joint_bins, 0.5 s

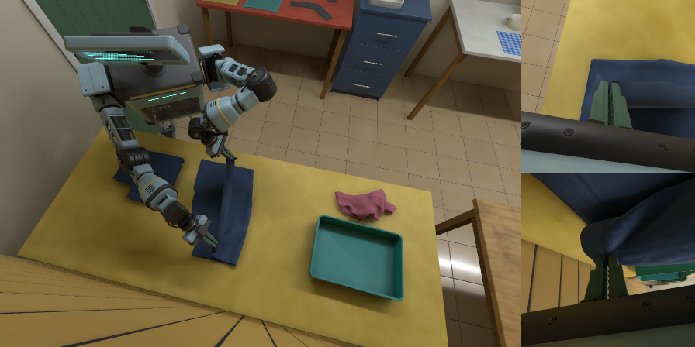R joints 96 -7 -41 31 48 -50 -25, 779 24 102, 56 46 -69, -70 70 -10, 4. L joints 142 25 -119 126 82 -96 -26, 436 197 157, 33 51 -79, 84 -54 0, 3. Torso joints 406. Base. Camera 1043 106 1126, -44 18 -88, 33 94 3

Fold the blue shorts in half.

129 127 128 126 128 128 127 0 128 128 128 128 127 128 128 0 128 128 128 128
